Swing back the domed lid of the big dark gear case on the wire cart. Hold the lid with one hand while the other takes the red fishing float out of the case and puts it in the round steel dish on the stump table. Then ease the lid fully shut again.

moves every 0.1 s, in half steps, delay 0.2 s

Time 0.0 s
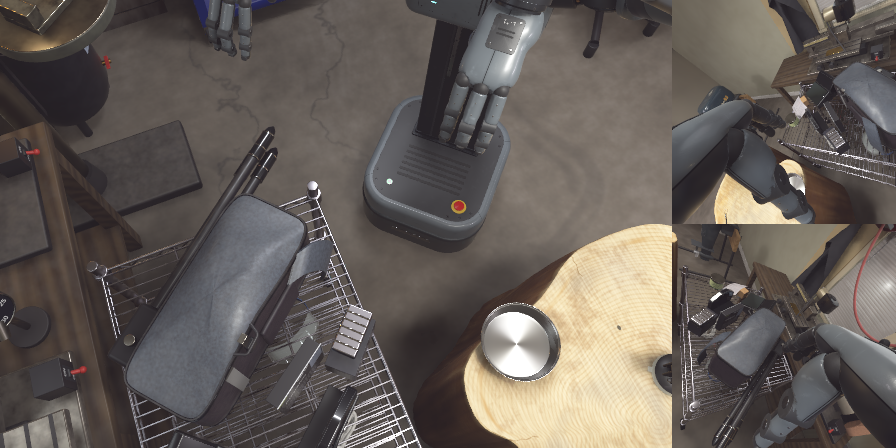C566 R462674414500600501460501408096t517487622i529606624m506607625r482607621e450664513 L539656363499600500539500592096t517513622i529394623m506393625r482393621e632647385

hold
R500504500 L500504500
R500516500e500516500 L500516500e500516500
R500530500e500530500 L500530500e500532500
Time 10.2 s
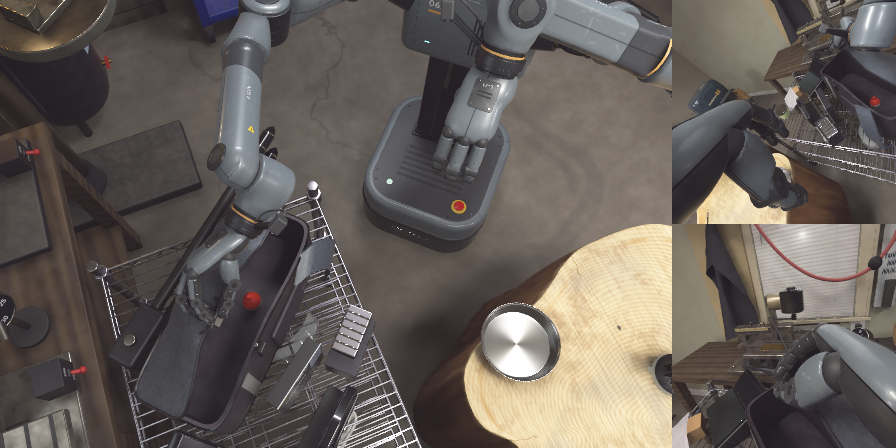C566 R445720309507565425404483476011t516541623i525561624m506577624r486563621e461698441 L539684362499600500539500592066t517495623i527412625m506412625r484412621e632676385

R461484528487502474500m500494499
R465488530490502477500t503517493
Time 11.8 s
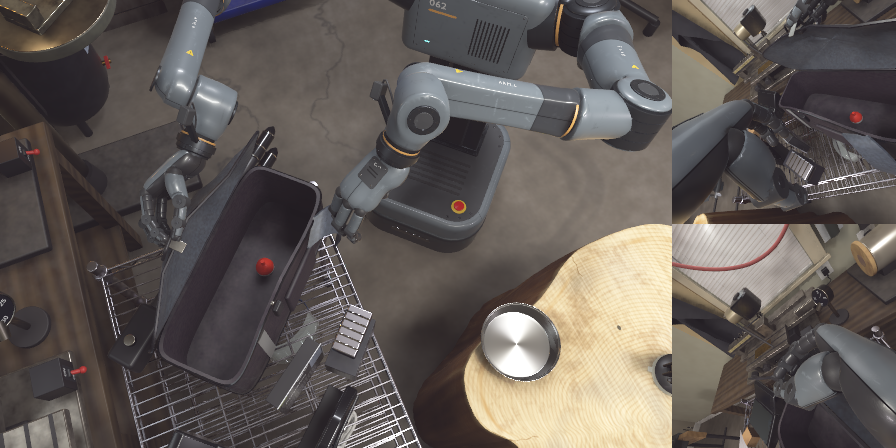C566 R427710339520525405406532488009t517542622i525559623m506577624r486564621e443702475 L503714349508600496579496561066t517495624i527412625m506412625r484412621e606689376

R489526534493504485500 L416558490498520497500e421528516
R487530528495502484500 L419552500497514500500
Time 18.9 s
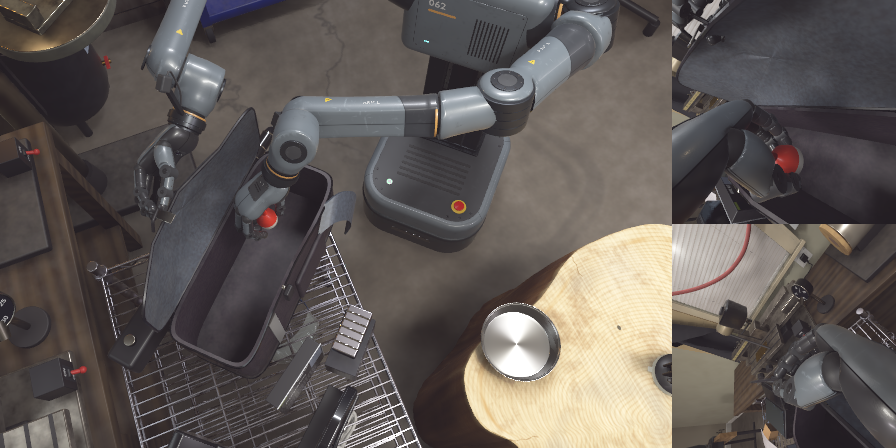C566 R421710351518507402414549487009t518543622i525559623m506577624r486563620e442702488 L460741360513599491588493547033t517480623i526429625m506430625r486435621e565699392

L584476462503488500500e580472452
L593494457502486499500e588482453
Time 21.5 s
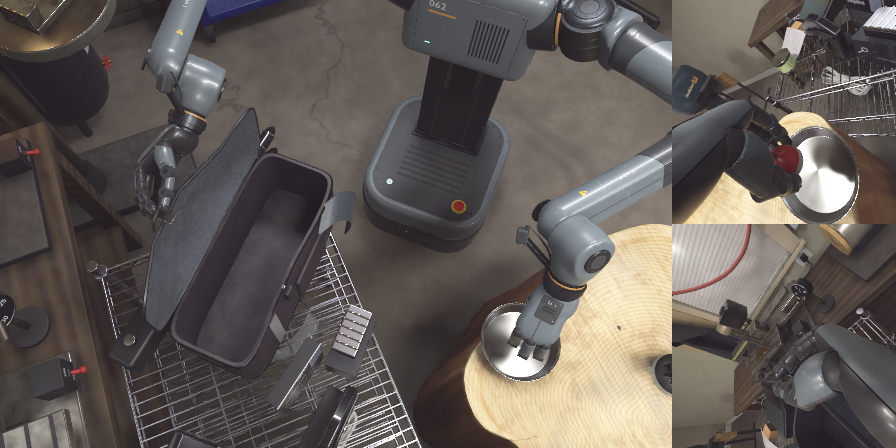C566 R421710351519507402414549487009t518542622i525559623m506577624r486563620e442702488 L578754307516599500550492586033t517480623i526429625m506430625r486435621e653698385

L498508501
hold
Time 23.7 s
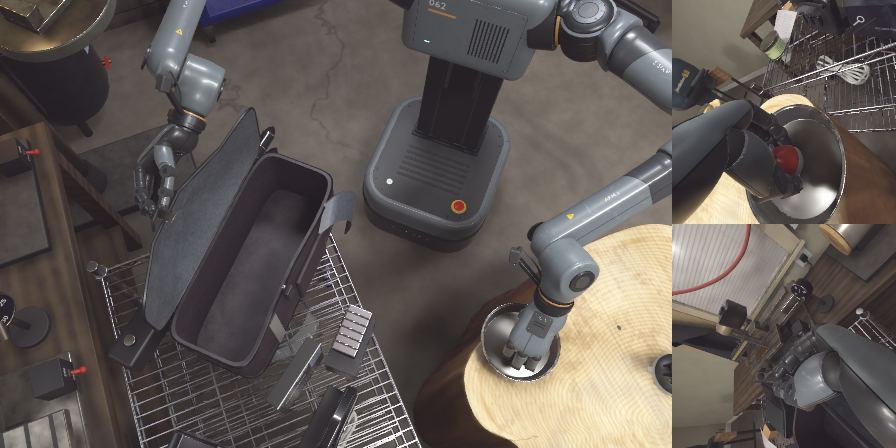C566 R421710351519508402414549488009t518542622i525559623m506577624r486563620e442702488 L580772306515599500550492587037t517482624i526428625m506429624r486434621e653705384

R513500494505496509500 L500454500t500510500i501489500m500488500r498482500
R523498490506496513500 L500430503t500508500r499485500
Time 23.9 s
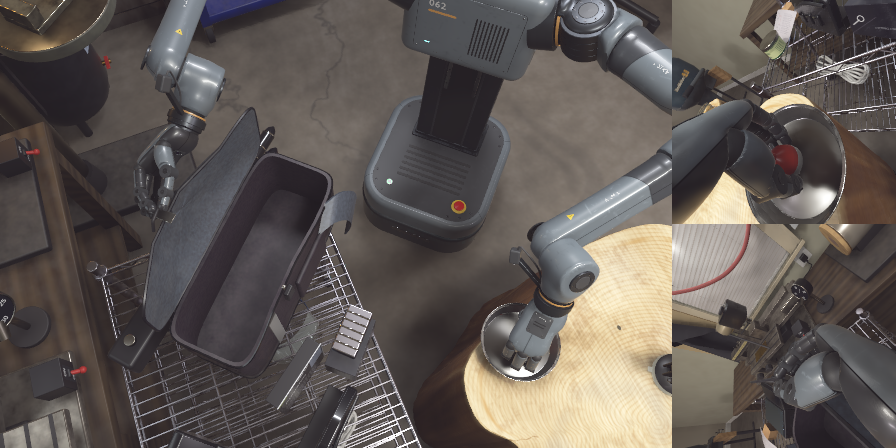C566 R421710351519508402414549488009t518543622i525559623m506577624r486563620e442702488 L580772306515599500550492586039t517483624i526426625m506427624r486432621e653704384

R527498486508494517500 L501416507
R529498482510494520500 L505406522t500501500
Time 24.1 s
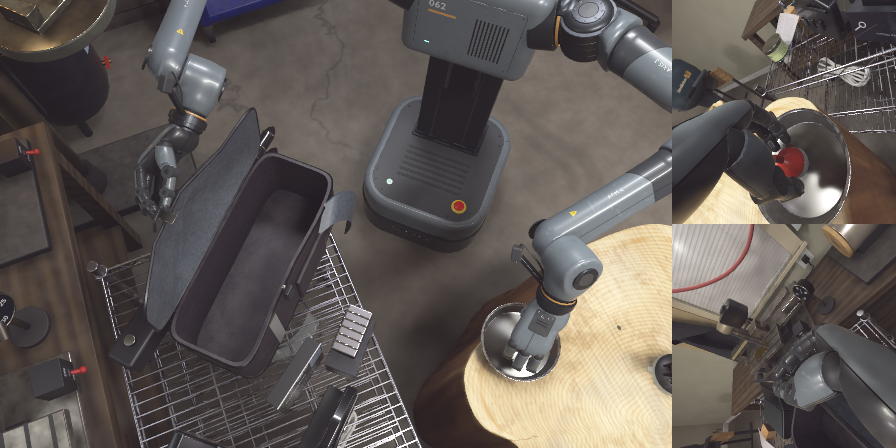C566 R422710351519510402412546487009t518542622i525559623m506577624r486563620e442702488 L580767306515599500550492587051t517488624i527420625m506420625r485423621e653703384

R529500475512492521500 L510408535m500499500
R528500471512492521500 L511418540
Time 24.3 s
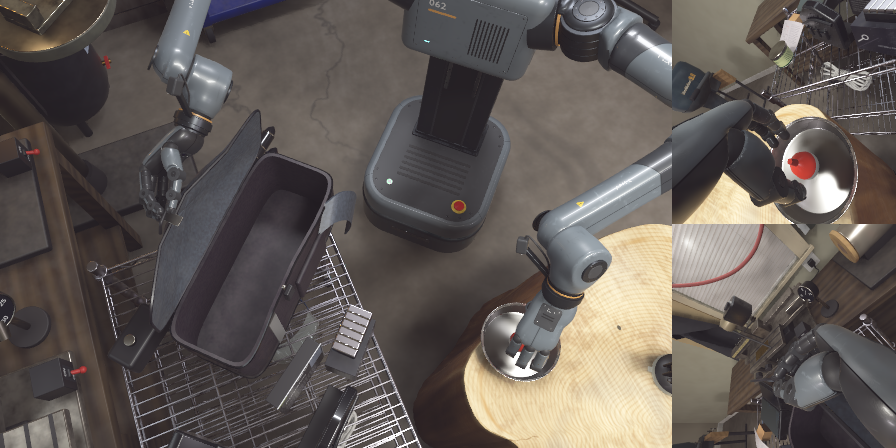C566 R425710350520514403410541487009t518542622i525559623m506576624r486563620e442701486 L580758306515599500550493587059t517492624i527416625m506416624r484415621e654700386

R524502466512490521500 L510432538e517472525
R520502464512490521500 L506448531
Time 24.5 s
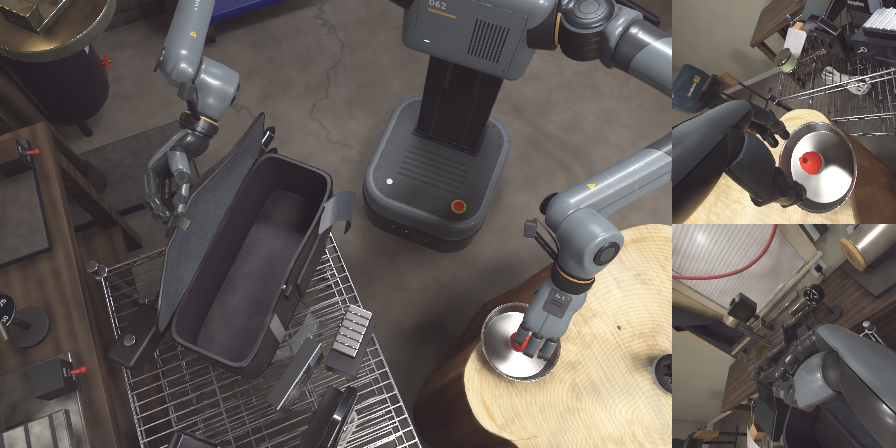C566 R429710347522522405406532486009t518542622i525559623m506576624r486563620e443701482 L581745312515599500550493587060t517492624i527415625m506415624r484415621e658696390

R517502464513492520500t503510497i500495499m500497500r500502500 L505464522
R513502462513492520500 L503482510
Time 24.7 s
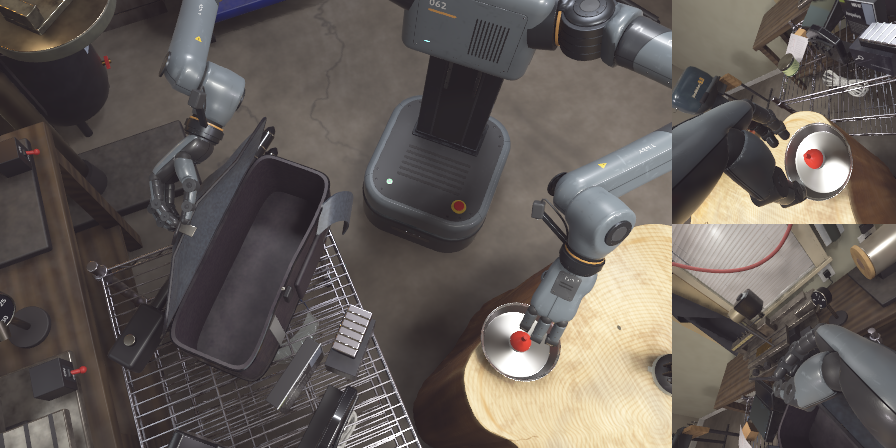C566 R431710344523526406405526484009t518542622i525559623m506576624r486563620e443701480 L582740315515599500550493587060t517492624i527415625m506415624r484415621e659694391

R512504460514490517500m500497499r500501500
R511504459514492517500t503511496m500496499r500499500
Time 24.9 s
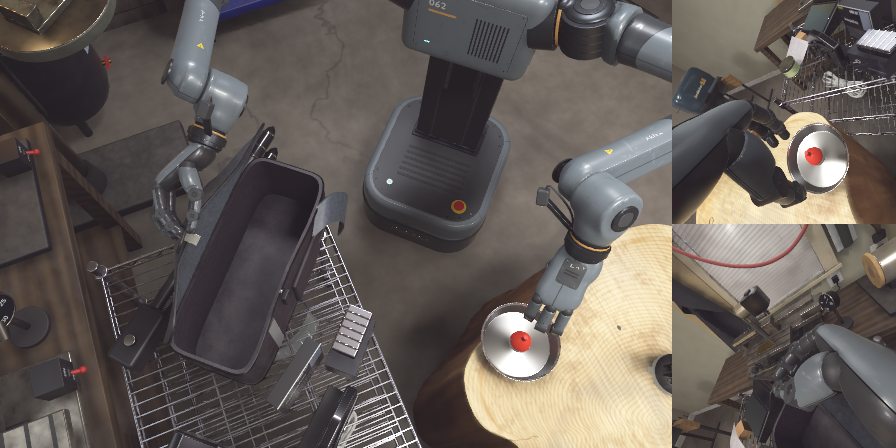C566 R434710339523535409403518482009t518542623i525559623m506576624r486563620e444701473 L583735318515599500550493587060t517492624i527415625m506415624r484415621e660693393

R509504460512492519500
R509506460511494517500t501513495
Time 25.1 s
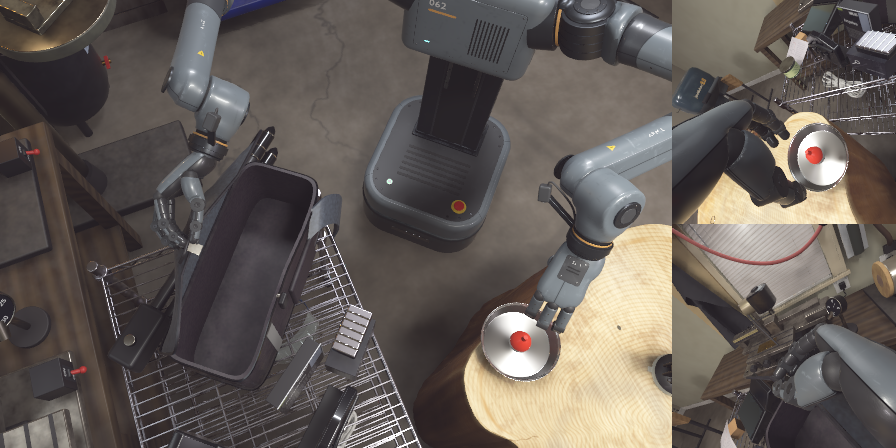C566 R435711336524540411403514480009t518542623i525559623m506576624r486564620e444701471 L583735318515599500550492586060t517492624i527415625m506415624r484415621e660693393

R509508460512496516500
R509510460512496516500
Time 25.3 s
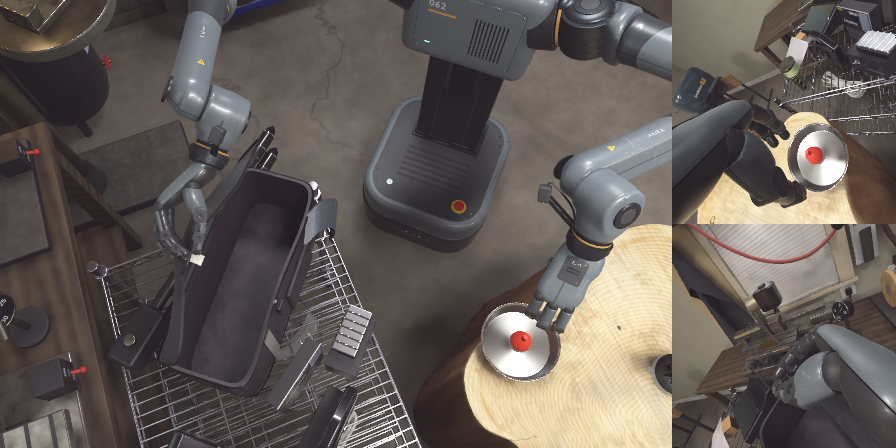C566 R436712332524546414403508477009t518541623i525559623m506576625r486563620e446701466 L583735318515599500550492586060t517492624i527415625m506415624r484415621e660693393

R509510460511496517500
R510512461511498517500
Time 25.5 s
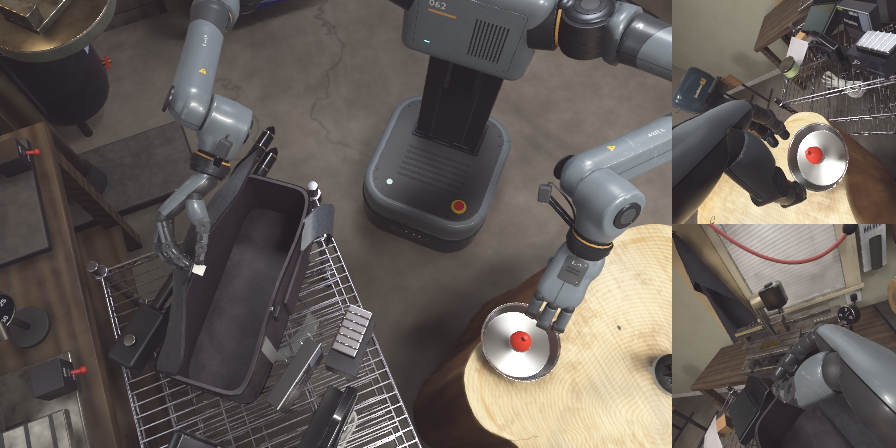C566 R437713326522552418403502475010t517541623i525559624m506576625r486563620e449701458 L583735318515599500550492586060t517492624i527415625m506415624r484415621e660693393

R511514463511500517500
R516516465509500518500
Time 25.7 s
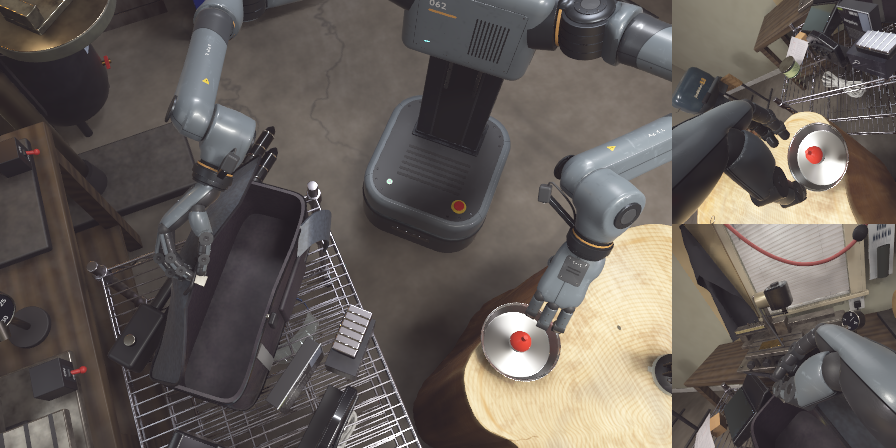C566 R438714323520556419403498474010t517541623i525559624m506576625r486563620e450701456 L583735318515599500550492586060t517492624i527415625m506415624r484415621e660693393

R520520467509502518500
R522524470508502519500t502515494i500494498r500499500
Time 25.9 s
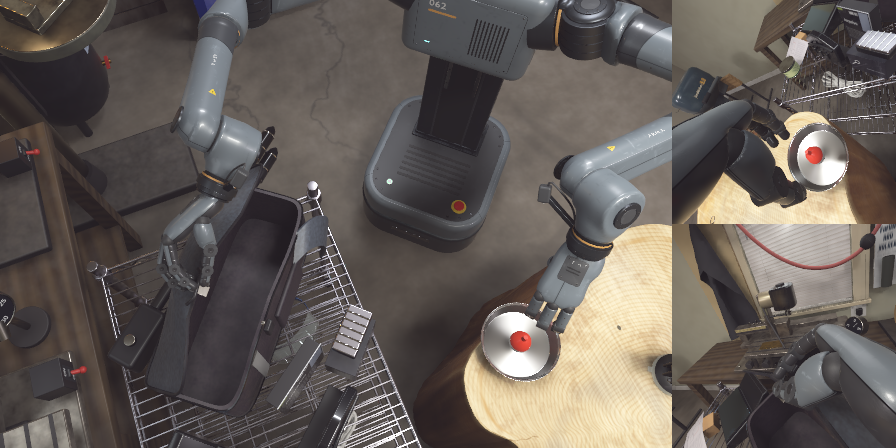C566 R439715319517560422404493474010t517541623i525559624m506576625r486563620e452701451 L583735318515599500550492586060t517492624i527415625m506415624r484415621e660693393

R525526473509500521500t502517493i499493498m500495499
R528530478513500523500t503519492i499492497m500494499
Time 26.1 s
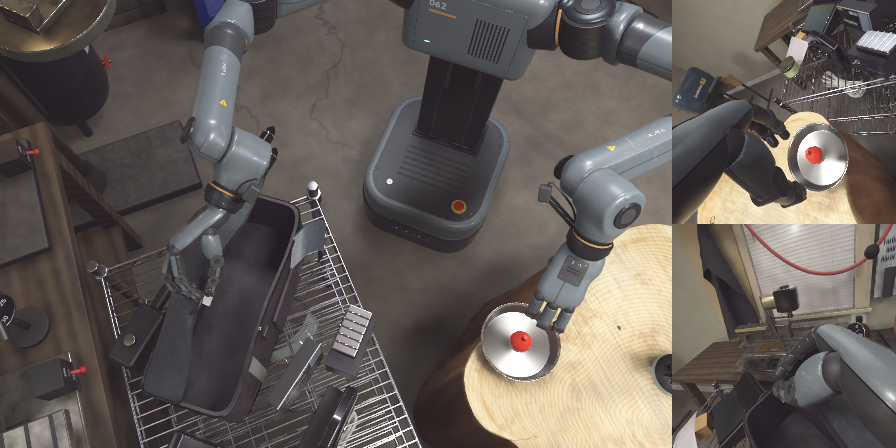C566 R441717316512564424404486474010t517541623i525559624m506576624r486563620e455700447 L583735318515599500550492586060t517492624i527415625m506415624r484415621e660693393

R532536480513500526500
R531540481514500527500i499491497
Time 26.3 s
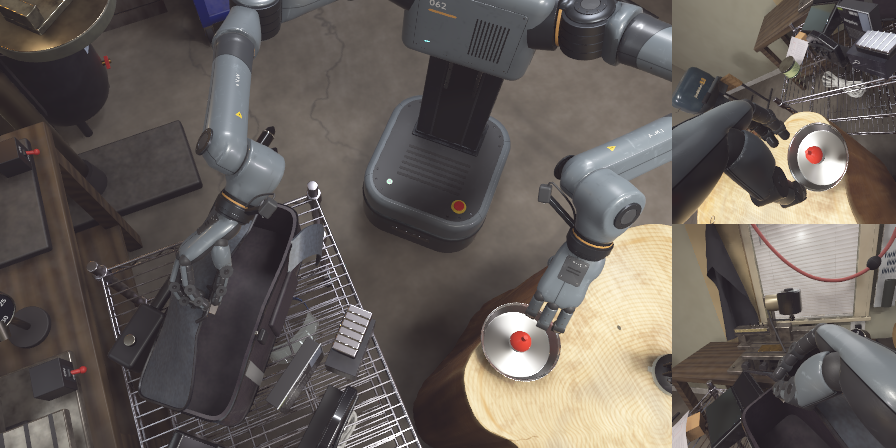C566 R444720313506567426406479474010t517541623i525559624m506576624r486562620e457700444 L583735318515599500550492586060t517492624i527415625m506415624r484415621e660693393

R529544482514500527500
R526546485514500527500
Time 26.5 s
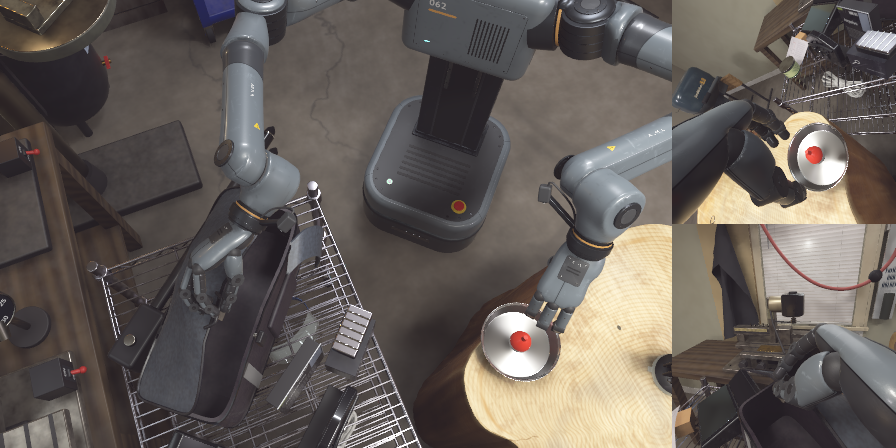C566 R448724311497571430409469472010t517541623i525559624m506576624r486562620e462700439 L583735318515599500550492586060t517492624i527415625m506415624r484415621e660693393

R524548486514500527500
R521546488514500524500
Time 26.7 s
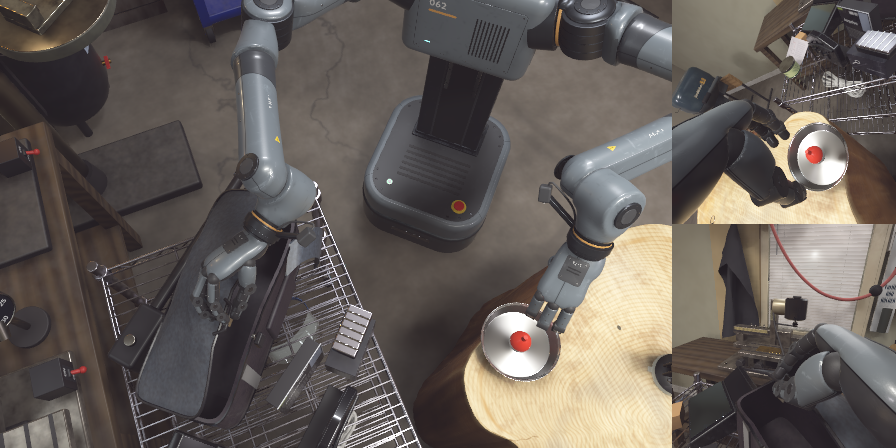C566 R451728309491574433412463471010t517541623i525559624m506576624r486562620e463700437 L583735318515599500550492586060t517492624i527415625m506415624r484415621e660693393

R520546490514500524500
R515546490513500523500
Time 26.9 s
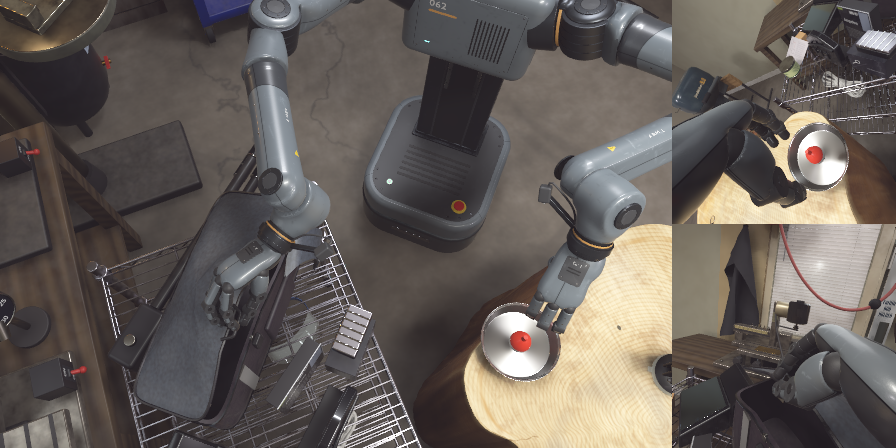C566 R453733308482575437417454469010t517541623i525559624m506576624r486562620e466701434 L583735318515599500550492586060t517492624i527415625m506415624r484415621e660693393

R514544492512500521500t502517493i499493497m500495499
R511538494509500518500t501515494i500494498m500496499e525508480
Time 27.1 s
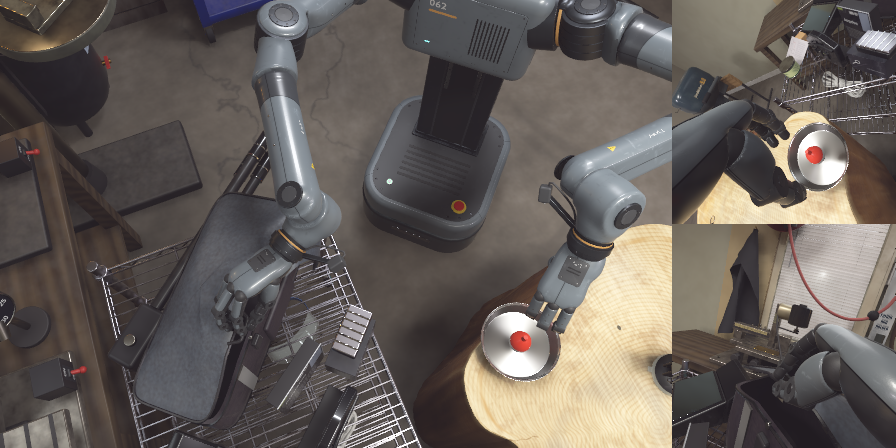C566 R455738307474576441421448467010t517541623i525559624m506576624r486562620e470702431 L583735318515599500550492586060t517492624i527415625m506415624r484415621e660693393

R509534495510498515500t502517493m500495499e525500483
R505526496507498512500t501515494m500496499e522498485
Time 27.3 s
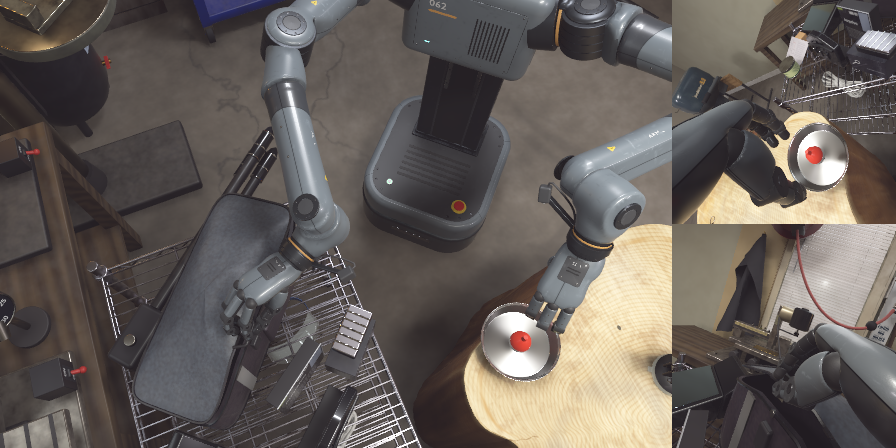C566 R457742306467576444426442465010t517541623i525559624m506576624r486562620e473704428 L583735318515599500550492586060t517492624i527415625m506415624r484415621e660693393

R503520498506500508500e519500488
R503516498505500506500t501514494i500495498r500501500e515500490
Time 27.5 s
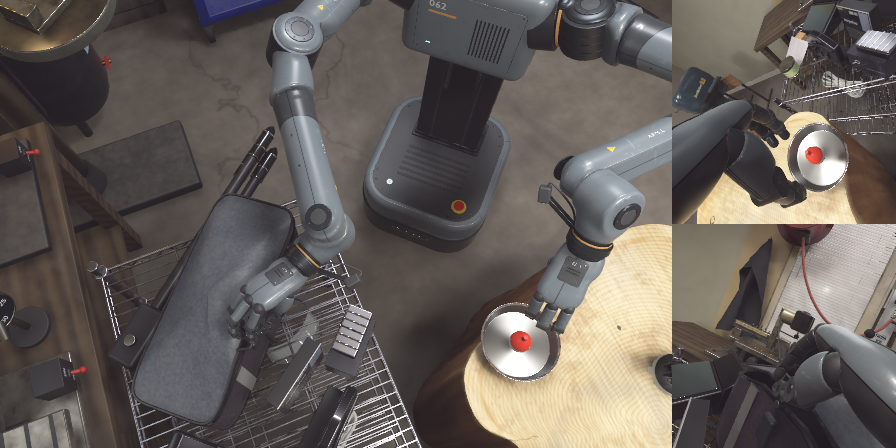C566 R458746306463575446430439463010t517541623i525559624m506576624r486562620e475704426 L583735318515599500550492586060t517492624i527415625m506415624r484415621e660693393

R502512499504500505500t501516494i500494498e514498492
R503506500502500503500m500496500e509498495
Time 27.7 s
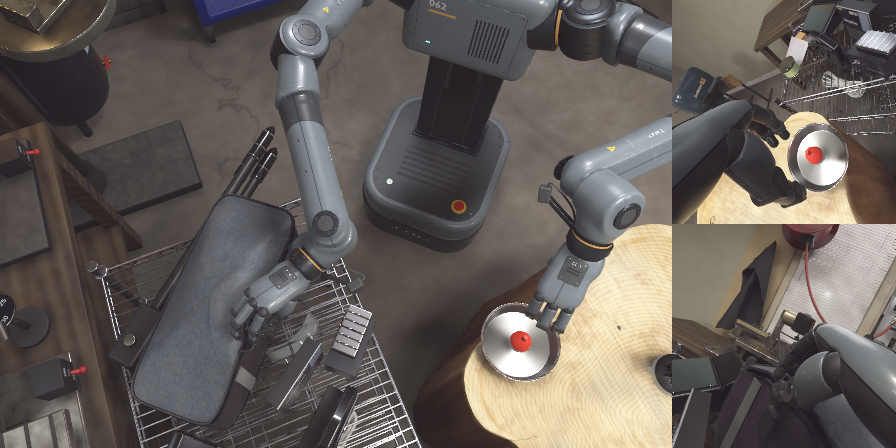C566 R458748305460575448433437461011t517540623i525559624m506576624r486562620e478704425 L583735318515599500550492586060t517492624i527415625m506415624r484415621e660693393

R501504502t502518493r500499500e508494497
R500504500503498500500t502514494i500495498e503496498
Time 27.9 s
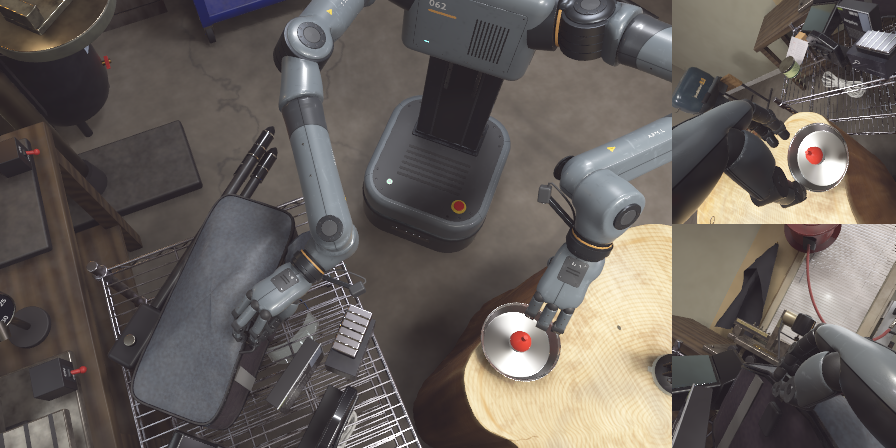C566 R458750305457574448434435461011t517540623i525559624m506576624r486563620e479704424 L583735318515599500550492586060t517492624i527415625m506415624r484415621e660693393

Rm500495499
Rt501515494i499494498
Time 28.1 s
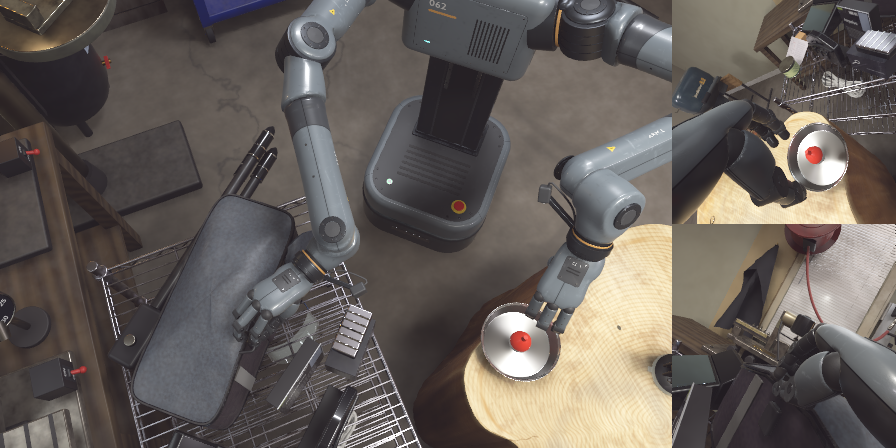C566 R459750305457574449435435461011t517541623i525560624m506577625r486563620e480703424 L583735318515599500550492586060t517492624i527415625m506415624r484415621e660693393

Rt502517493i499492498m500494499r500501500
hold
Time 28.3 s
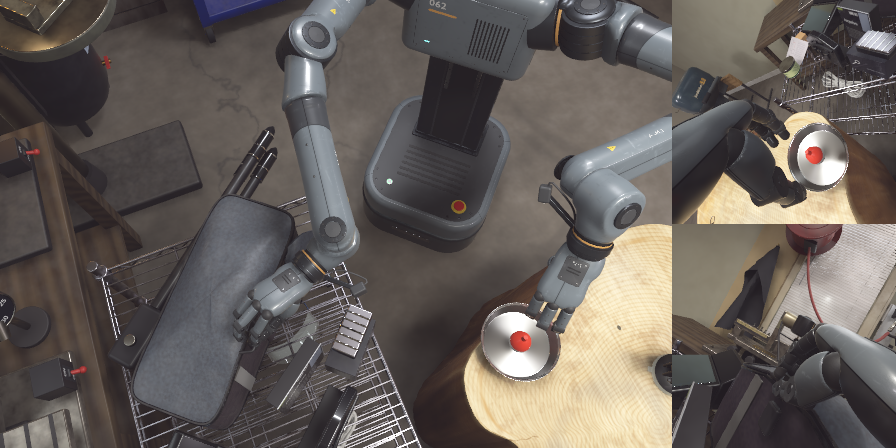C566 R459750305456574449436435460011t517541623i525560624m506577624r486562620e480703424 L583735318515599500550492586060t517492624i527415625m506415624r484415621e660693393

R500506500t501506497i500500499m500498499r499506501
Rt499484501i501514501m500504500r499512501
Rt499471501i502520501m500508500r498517501
Rt499467501i502524501m500508501
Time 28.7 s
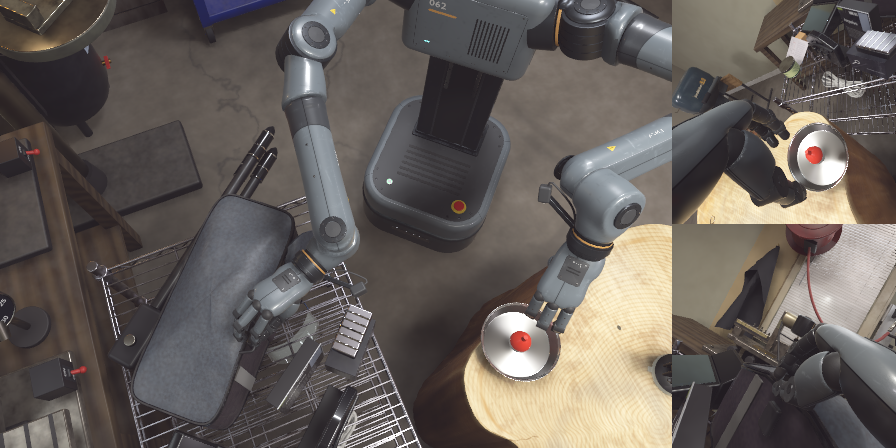C566 R459750305456574449436435460011t518541623i525561624m506577624r486565621e480703424 L583735318515599500550492586060t517492624i527415625m506415624r484415621e660693393

Rt500479500i501514500r499512499
R500496500m500502500
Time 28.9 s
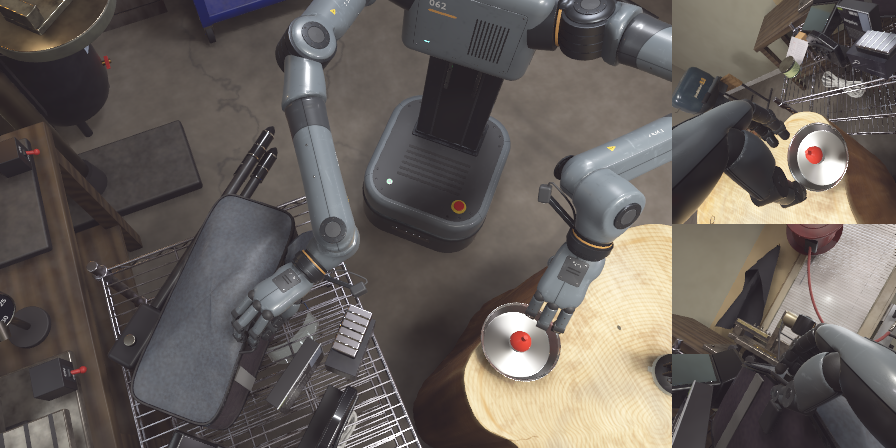C566 R459751305457574449436435460030t517529624i526571625m506580624r485573622e480703424 L583735318515599500550492586060t517492624i527415625m506415624r484415621e660693393

R500494500
R501494502r500501500
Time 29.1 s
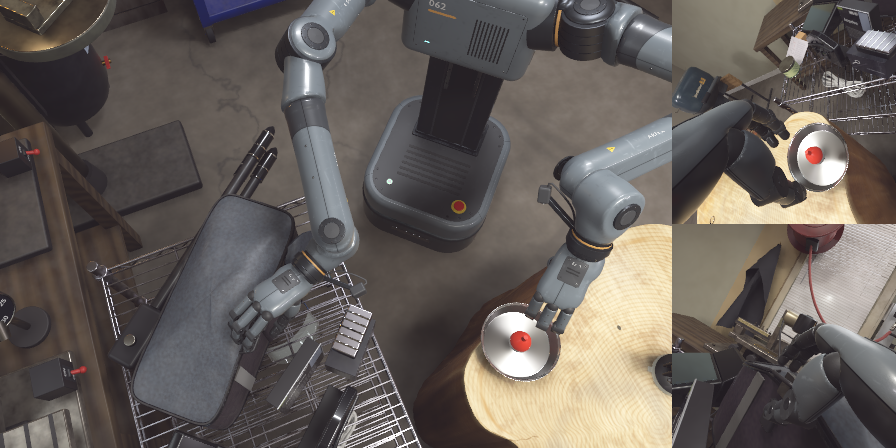C566 R459751305457575449435435460059t517510624i527584625m506585625r484583621e480703424 L583735318515599500550492586060t517492624i527415625m506415624r484415621e660693393

R511490511
R522482521
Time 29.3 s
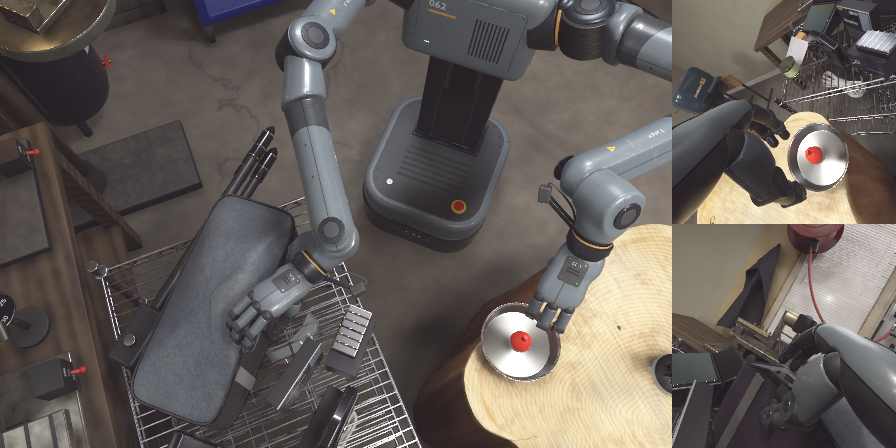C566 R459750305457575449435435460060t517508624i527585625m506585625r484585621e480703424 L583735318515599500550492586060t517492624i527415625m506415624r484415621e660693393

R529470530
R532460534
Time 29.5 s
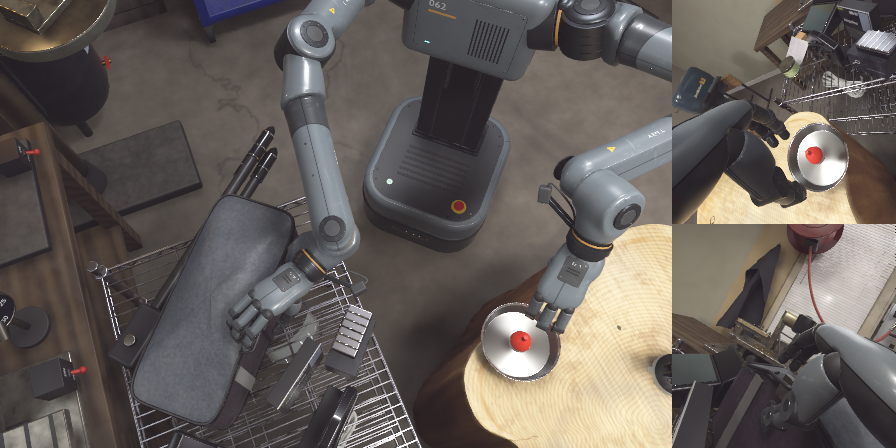C566 R460749307457575449435435460061t517508624i527585625m506585625r484585621e479700425 L583735318515599500550492586060t517492624i527415625m506415624r484415621e660693393

R528446529
R523432523
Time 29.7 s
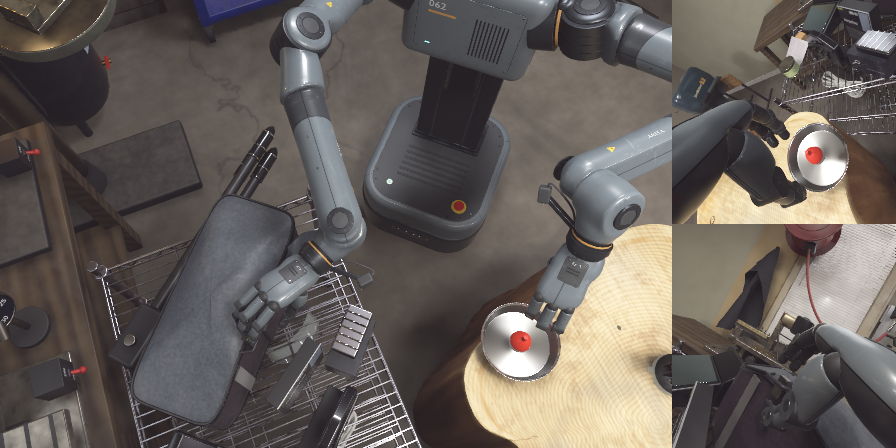C566 R463746309457575449435435460061t517508624i527585625m506585625r484585621e478698426 L583735318515599500550492586060t517492624i527415625m506415624r484415621e660693393

R518426519
R512428516
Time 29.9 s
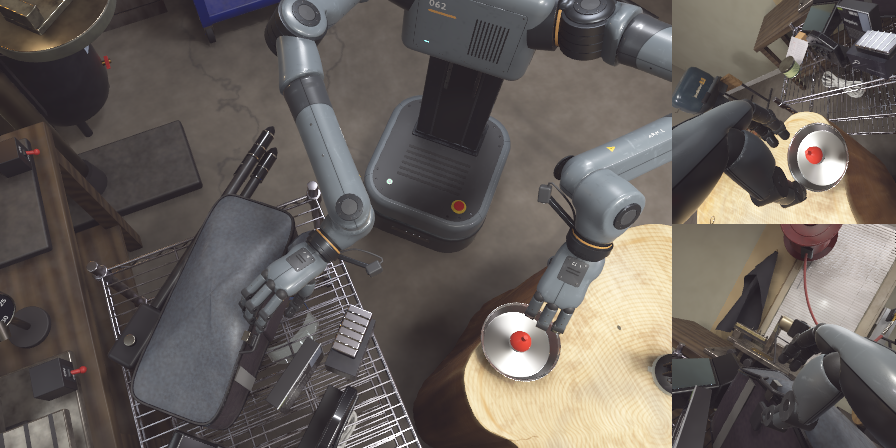C566 R466741313457574449435435460061t517508624i527585625m506585625r484585621e476694429 L583735318515599500550492586060t517492624i527415625m506415624r484415621e660693393

R509442511
R506458508
